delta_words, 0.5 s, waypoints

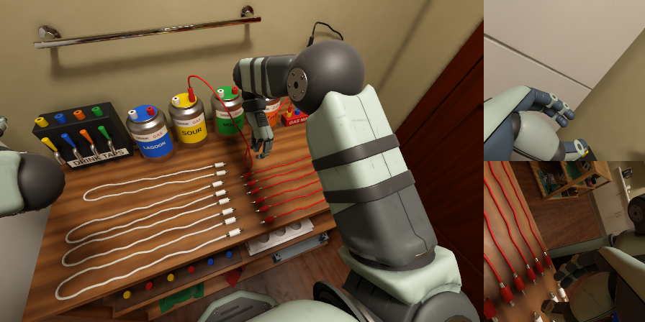R 44 429 398, -22 97 -9, 50 3 -87, 26, tips 13 20 104, 20 58 105, 5 59 105, -8 34 56. L -450 230 277, -29 8 95, 95 -6 30, 27, tips 13 -20 104, 20 -59 105, 5 -59 105, -8 -34 56. Base. Head -20 50. Camera 583, 0 77 64, 100 0 0

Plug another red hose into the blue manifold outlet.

R left 23 down 86 away 21 tipaway 1 cw 10 tipright 7 open 1t500501500i500500500m500499500r500500500 L right 0 tipaway 0t499501500i500500500r500500499 B500500500
